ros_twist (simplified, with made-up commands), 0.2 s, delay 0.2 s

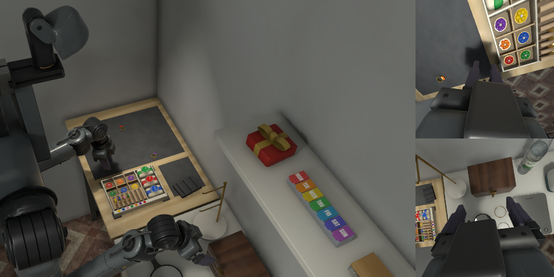R 441 -270 283, 59 0 -81, 0 -100 0, 94. L 337 302 67, 14 -1 -99, -52 -85 -7, 26. Base. Camera 86 -762 1382, 38 57 -73, 88 -46 10

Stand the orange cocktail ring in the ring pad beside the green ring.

right_twist: {linear: {x: 0.000, y: 0.000, z: 0.000}, angular: {x: 0.00, y: 0.00, z: 0.00}}
right_gripper: {position: 0.094}
left_twist: {linear: {x: -0.016, y: 0.219, z: -0.009}, angular: {x: 0.08, y: 0.15, z: -1.34}}
left_gripper: {position: 0.026}
cmd_vel: {linear: {x: 0.000, y: 0.000}, angular: {z: 0.00}}
